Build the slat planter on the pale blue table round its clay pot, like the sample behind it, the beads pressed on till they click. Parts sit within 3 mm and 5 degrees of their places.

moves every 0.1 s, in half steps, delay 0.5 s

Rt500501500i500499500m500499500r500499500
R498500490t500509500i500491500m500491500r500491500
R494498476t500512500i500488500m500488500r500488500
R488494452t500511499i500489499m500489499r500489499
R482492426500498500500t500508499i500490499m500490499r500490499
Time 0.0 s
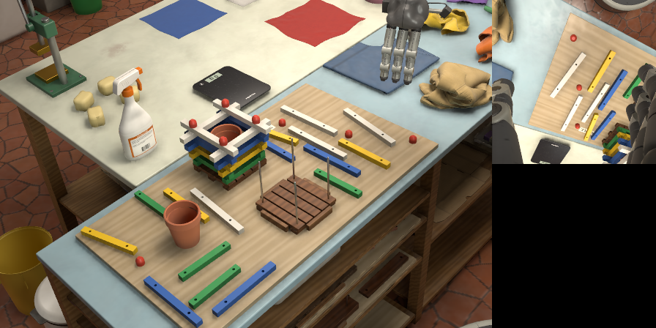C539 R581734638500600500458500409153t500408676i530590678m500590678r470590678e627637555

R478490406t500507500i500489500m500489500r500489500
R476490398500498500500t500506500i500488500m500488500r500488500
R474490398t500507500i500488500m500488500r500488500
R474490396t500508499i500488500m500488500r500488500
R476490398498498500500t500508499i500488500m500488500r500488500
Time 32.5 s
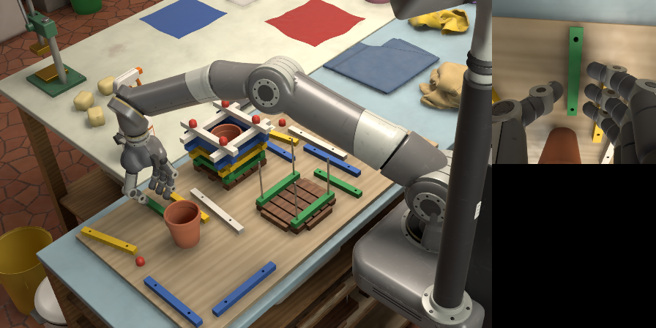C539 R409789585500600500572500569028t500474676i530524678m500524678r470524678e496690548

R502534502
R502538502
R500530500
R500516500
R500506500
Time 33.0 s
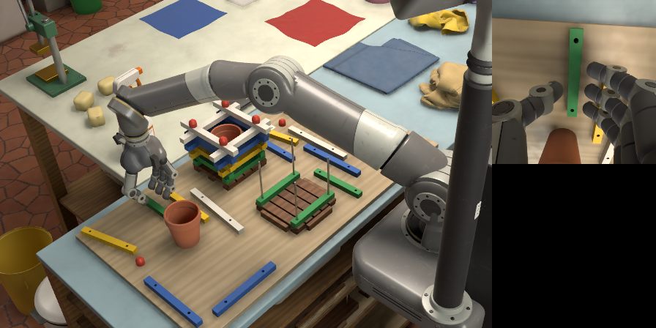C539 R409790585500600500572500570028t500474676i530524678m500524678r470524678e496690549

hold
Rt500503500i500496500m500496500r500496500
Rt500511500i500489500m500489500r500489500
Rt500505499i500497499m500497499r500497499
Rt500501500i500498500m500498500r500498500
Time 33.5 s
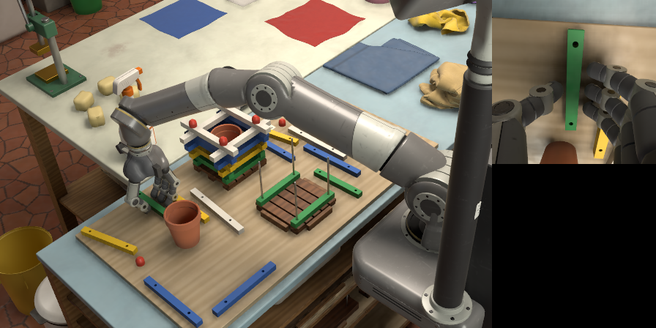C539 R409797585500600500572500570028t500474676i530524678m500524678r470524678e495693549

Rt500503499i500497499m500497499r500497499
Rt500513496i500492498m500492498r500492498
Rt500521491i500488496m500488496r500488496
Rt500523489i500487495m500487495r500487495
hold
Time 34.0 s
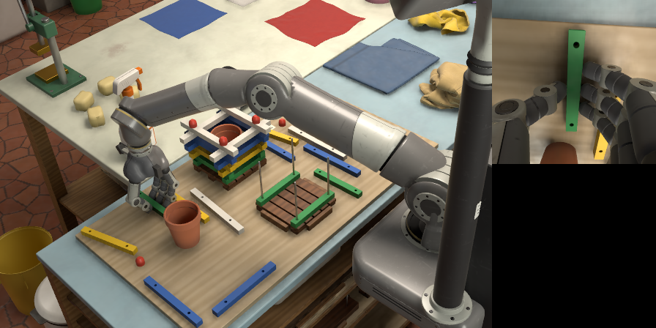C539 R409798585500600500572500570016t500479676i530518678m500518678r470518678e495693549

Rt500522490
hold
hold
R500484500
R502462500
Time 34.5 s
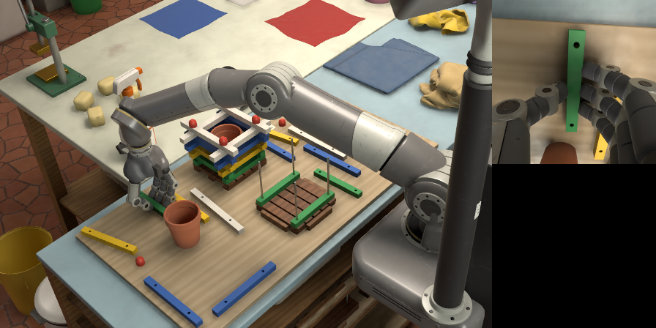C539 R409798585500600500572500570012t500481675i530517678m500517678r470517678e495693549

R508432498e518460498
R518408496e526440496
R540400494502500498500e540418490
R562406488
R580420484500502496500
R592434482500502496500
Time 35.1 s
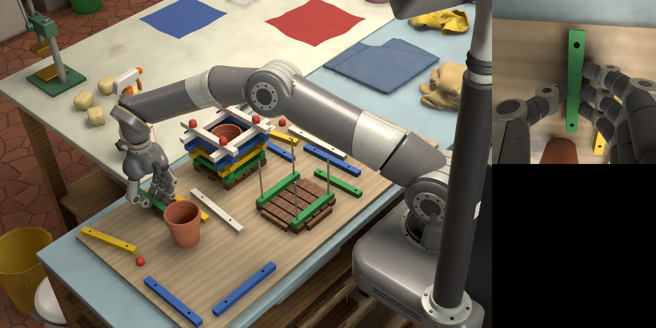C539 R410792585500600500572500570012t500481675i530517678m500517678r470517678e497688549

R600446480502500496500
R604454478
R608464478500500496500
R610472478500500496500
R612476478500500496500
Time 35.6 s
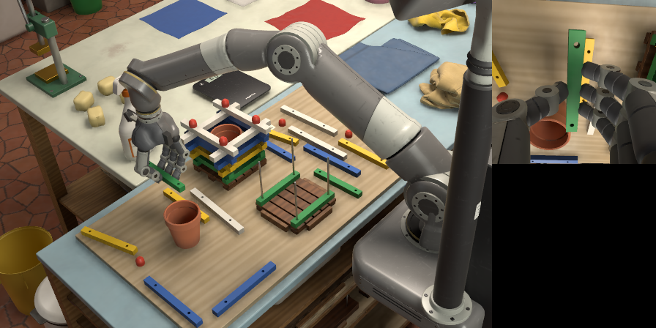C539 R425767582501600502572498569012t500481675i530517678m500517678r470517678e513662545

R612480478500500496500
R614486478500500496500
R614492478502500496500
R610498478
R600502480500502496500
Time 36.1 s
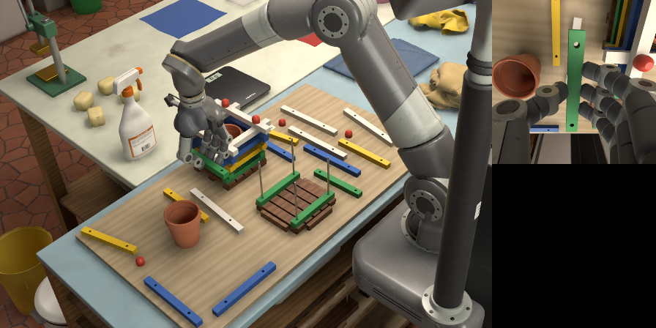C539 R455756576502600504572496569012t500481675i530517678m500517678r470517678e535641534

R574506486
R544508492
R520506496
hold
hold
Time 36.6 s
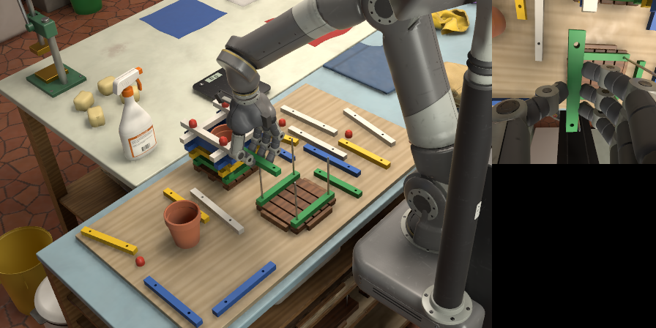C539 R486754571504600506572493569012t500481675i530517678m500517678r470517678e554631519

hold
R492502494
R486502488500498500500
R486504488
R490504490
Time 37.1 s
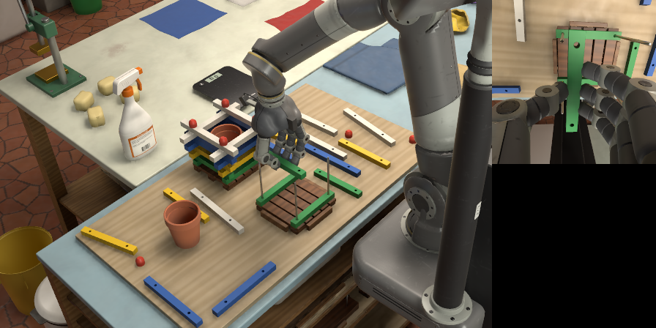C539 R495755569505600505573493568012t500481675i530517678m500517678r470517678e557630517

R496506496
R500510500
R500514500
R500520500
R500538500
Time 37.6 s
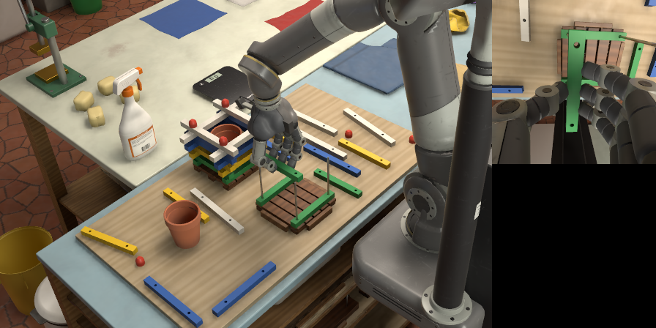C539 R492756567505600505572492569012t500481675i530517678m500517678r470517678e555630517

R500558500e480512536
R500570500
R500574500
R500576498
R500572500
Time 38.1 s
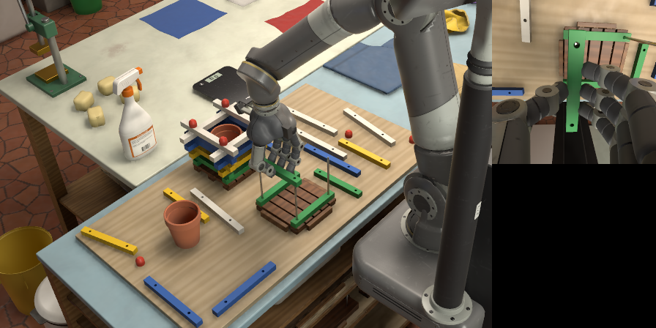C539 R492760566505600505572493569012t500481675i530517678m500517678r470517678e553631520

R500556500t500521491i500487495
R502538500t500516494i500490497m500490497r500490497
R502518500t500505498i500497499m500497499r500497499
R500504500t500499500i500501500m500501500r500501500
Rt500498500i500502500m500502500r500502500
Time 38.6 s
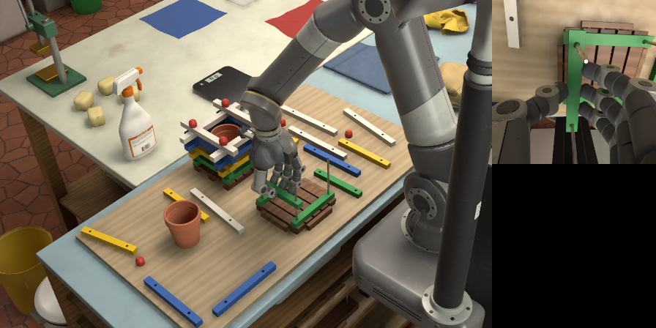C539 R492779566506600505572492569012t500481675i530517678m500517678r470517678e545636530

Rt500497500i500503500m500503500r500503500
Ri500503500m500503500r500503500
hold
Ri500502500m500502500r500502500
Rt500499500i500502500m500502500r500502500
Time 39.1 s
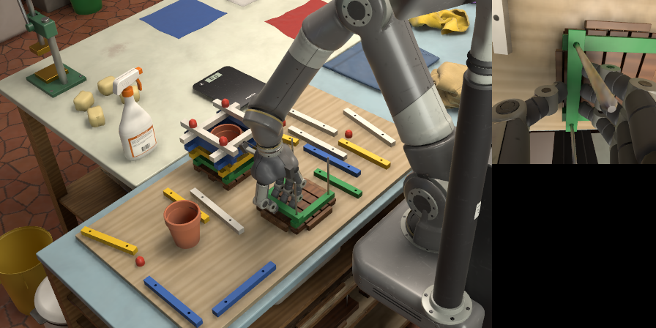C539 R492788566505600505572493569015t500479675i530518678m500518678r470518678e540640534

Rt500498500
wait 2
Rt500499501
R500496500
R500482500
R500462500t500498500i500502500m500502500r500502500
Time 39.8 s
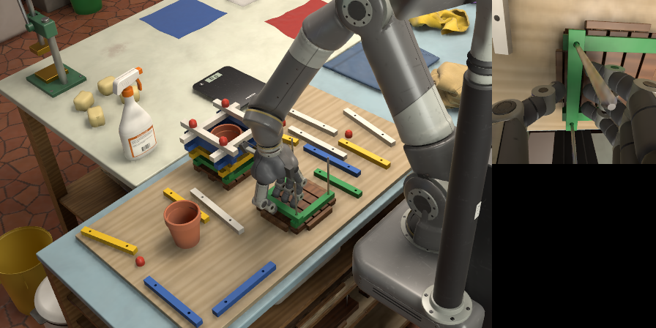C539 R492788566505600505572493569024t500475675i530523678m500523678r470523678e540639534

R502432500
R504406502t500499500
R514392510498498502500
R528394520
R552412536496500500500
R574438550496500500500
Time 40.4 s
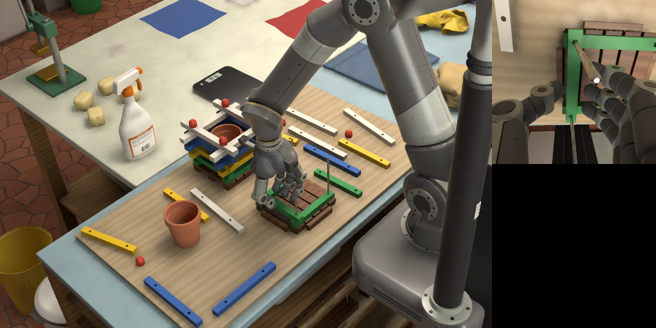C539 R492779567505600505572493569027t500474676i530524678m500524678r470524678e545636529

R586476560496498502500
R592512564496498502500
R588542560
R580564554498500500500
R568582546498498502500
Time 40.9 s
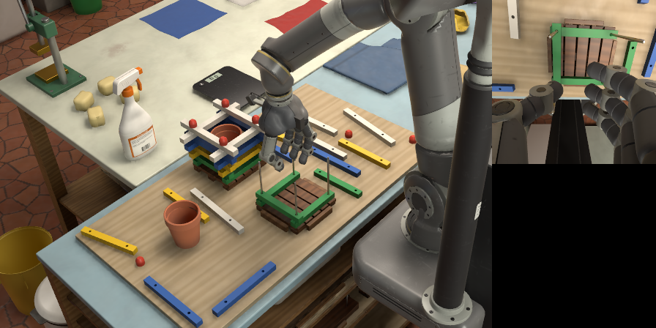C539 R503753574503600504571495570028t500473676i530524678m500524678r470524678e560629515

R556594538
R540600526500500502500e492528582
R524596518e492532582
R512574510e490528560
R504548502e490520536
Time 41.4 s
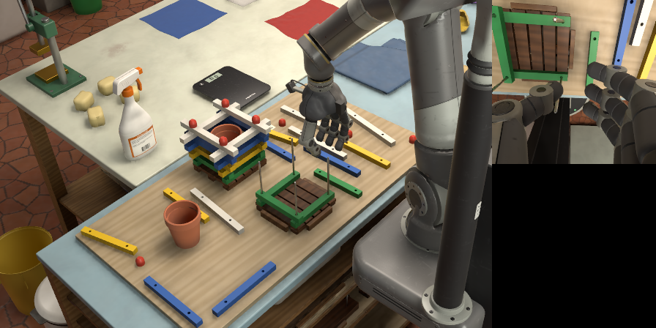C539 R524764589501600501571499571028t500473676i530525678m500525678r470525678e562630521

R500522498e492510514
R500506498500500500500
hold
hold
R498518500
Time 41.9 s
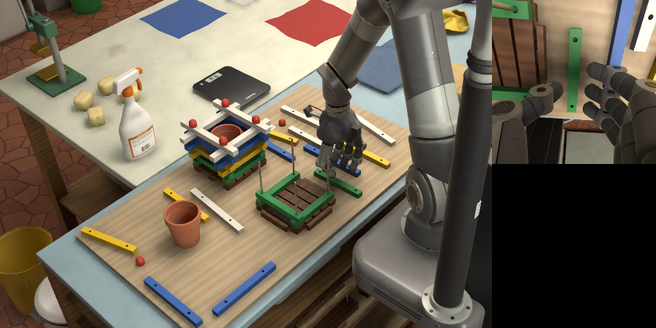C539 R532788595500600500570500571028t500473676i530525678m500525678r470525678e559638542

R498534500
R500536502
R502530500
R500518500
R498506500
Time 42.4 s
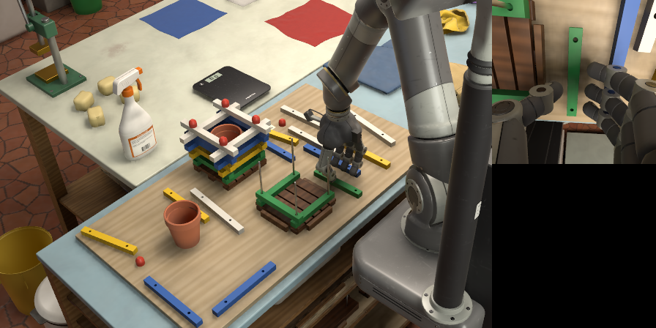C539 R532791594500600500570500571028t500473676i530525678m500525678r470525678e558640546

hold
hold
Rt500505500i500496500m500496500r500496500
Rt500508500i500493500m500493500r500493500
Rt500507498i500497499m500497499r500497499
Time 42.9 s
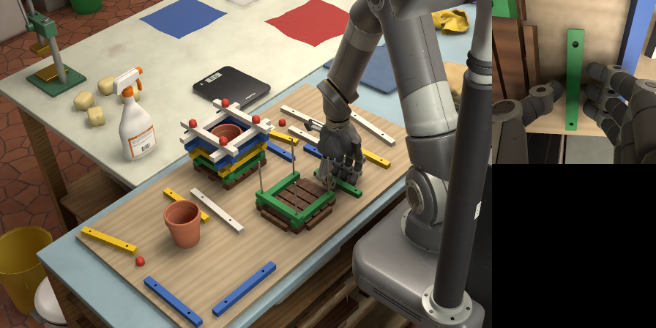C539 R532798595500600500570500571028t500473676i530525678m500525678r470525678e556643550

Rt500503500i500497500m500497500r500497500
Rt500505500i500495500m500495500r500495500
Rt500499500i500496500m500496500r500496500
Rt500502500i500499500m500499500r500499500
R500502500t500511495i500496498m500496498r500496498
Rt500521490i500492496m500492496r500492496
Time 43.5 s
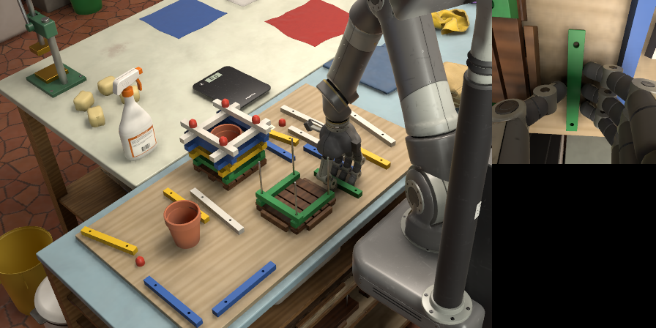C539 R532798595500600500570500571017t500480675i530520678m500520678r470520678e555643550

Rt500525488i500489495m500488495r500488495
Rt500523490i500488496
Ri500488496
hold
Rt500521490
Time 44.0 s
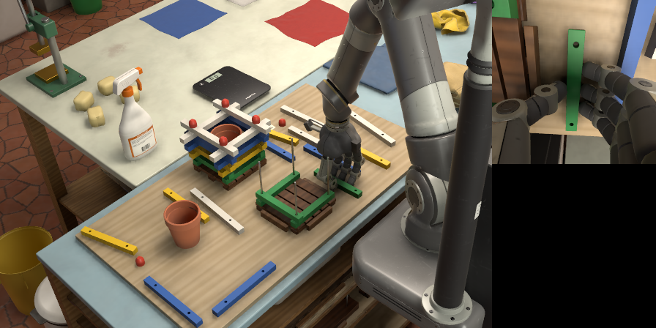C539 R532798595500600500570500571014t500481675i530518678m500518678r470518678e555643550

hold
R500496500
R500480500
R500458498
R492426496502500498500
R480400494504502496500
R464388490504502496500
R454388486504502496500
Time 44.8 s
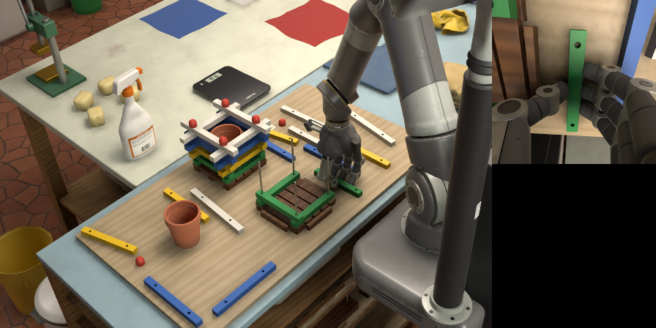C539 R532797595500600500570500571012t500482675i530518678m500518678r470518678e555643550

R448396486502502494500
R448408486502502494500
R458440488
R474470492
R488490498
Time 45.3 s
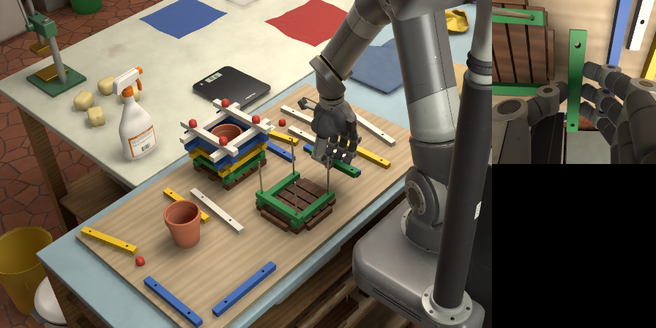C539 R527772593502600503571496570012t500482675i530518678m500518678r470518678e559632528

R496498500
hold
hold
R494502496
R488502490
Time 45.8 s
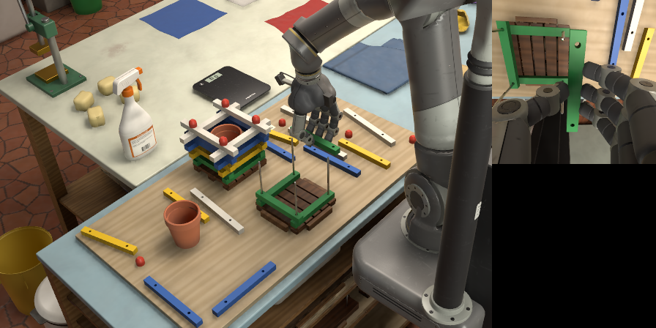C539 R516755589505600505572493569012t500482675i530518678m500518678r470518678e560630520

R488504488
R490506490
R496508496
R500510500
R500514500
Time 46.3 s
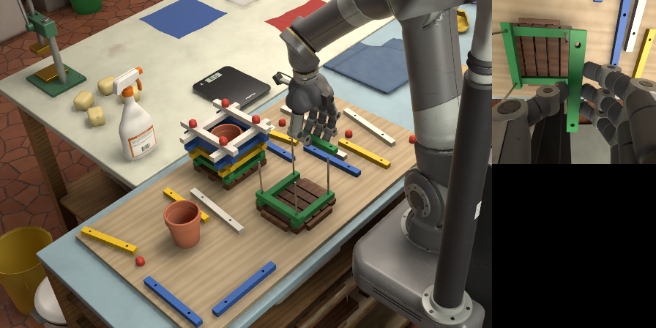C539 R515755588505600504572493569012t500482675i530518678m500518678r470518678e560630520

R500520500
R500538500
R500558500
R500570500
R500574500e480520548
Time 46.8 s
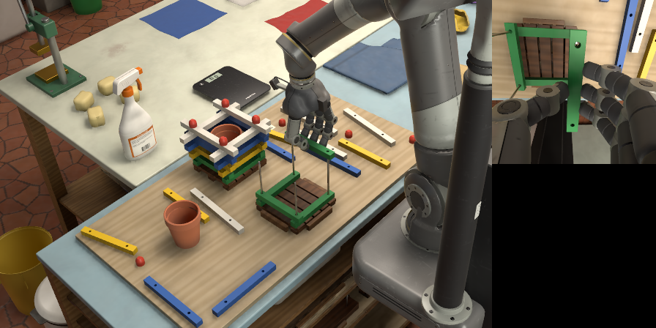C539 R513758587505600504572493569012t500482675i530518678m500518678r470518678e559631521

R500574498
R500572500
R500556500
R502538500t500516494i500490497m500491497r500491497
R502518500t500505498i500497499m500497499r500497499
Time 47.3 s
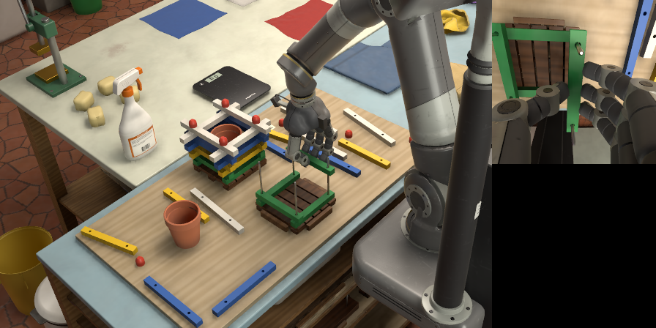C539 R513774587505600504572493569012t500482675i530518678m500518678r470518678e554634531

Rt500499500i500501500m500501500r500501500
Rt500498500i500502500m500502500r500502500
Rt500497500i500503500m500503500r500503500
Ri500503500r500503500
Rr500502500
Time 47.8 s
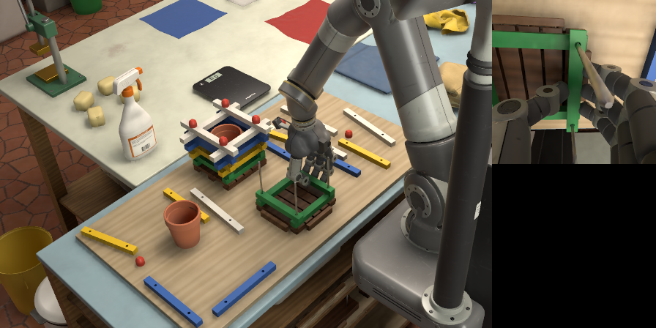C539 R514788587505600504572493569013t500482675i530518678m500518678r470518678e548639539

Rt500498500m500501500
Rt500497500m500501500r500501500
Rm500501500
Rm500501500
hold
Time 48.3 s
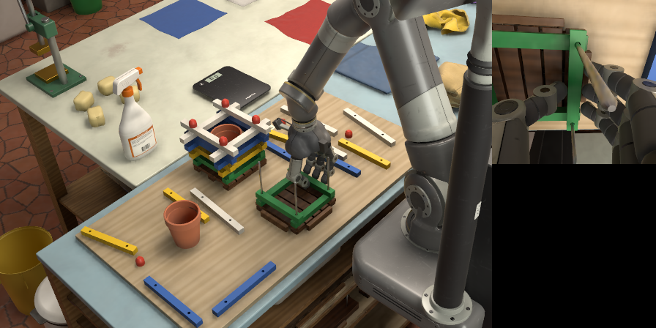C539 R514788587505600505572493569021t500478675i530522678m500522678r470522678e548639540

hold
R500482500
R500456500
R498424502500498500500t500503499i500498499m500498499r500498499
R496398506t500499500i500499500m500500501r500501500
R490390524498496500500t500504499i500497499m500498499r500498499
R480394548498494502500t500509498i500495499m500495499r500495499
R468416574496494502500t500513496i500494498m500493498r500493498
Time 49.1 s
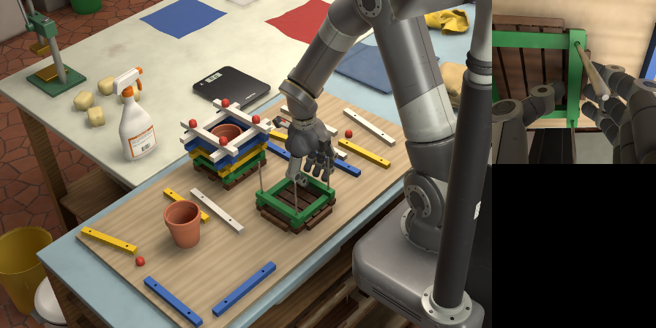C539 R513785587505600505572493569024t500475675i530522678m500523678r470523678e549638539

R460440594496494500500t500497501i500502501m500501501r500501501
R456468610498494500500m500504501
R454490616498494502500e470544590
R456512616498494502500e468556598
R460530614500494502500t500498501i500501500
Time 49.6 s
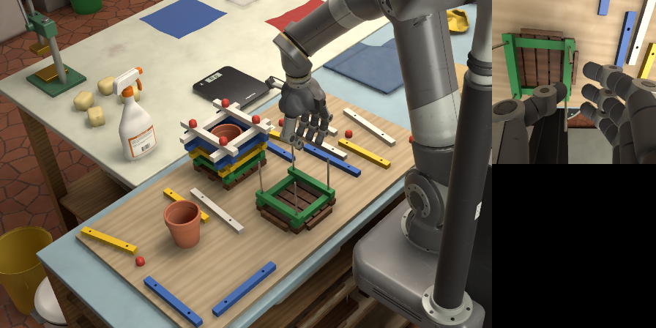C539 R510757595504600505569494572015t500481674i530518677m500519677r470519677e557632526

R462548608500494502500
R466562602500494504500
R474580594500494504500
R484594580500494502500
R494604558502494502500
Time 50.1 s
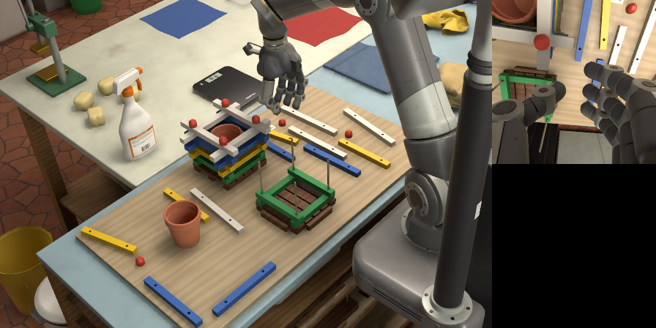C539 R497753625503600502565497576022t500477675i530521678m500522678r470521678e549642547

R502606540502494504500
R508584520
R508556506
R504524500502500500500
R502508498
